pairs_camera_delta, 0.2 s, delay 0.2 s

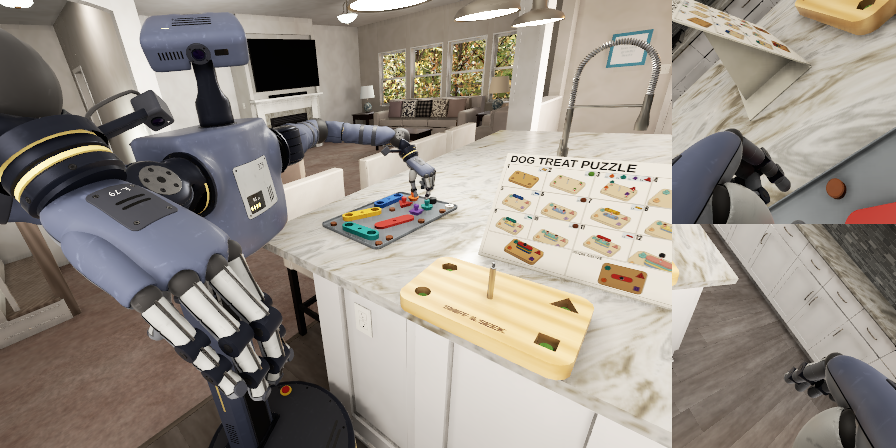R -97 92 254, 9 91 40, 94 6 -35, 96, tips 15 -12 123, 21 106 124, 4 106 125, -13 107 122, -28 104 102. L 308 -104 1161, 10 91 39, -65 -24 72, 17, tips 15 -25 124, 15 -69 126, 6 -43 74, -10 -40 66, -22 -39 60. Base. Camera 1409, -9 -91 -40

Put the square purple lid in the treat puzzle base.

R: position x=+0 y=+0 z=+0 | L: position x=-3 y=-4 z=+50 rotation rx=+0.7 ry=+0.6 rz=+0.7 grip=+1 thumb thumb_x=+0 thumb_y=+1 thumb_z=+0 index index_x=+0 index_y=+0 index_z=-1 middle middle_x=+0 middle_y=+0 middle_z=-1 little little_x=+0 little_y=+0 little_z=+0 | base forward=+0 left=+0 turn_left=+0.0
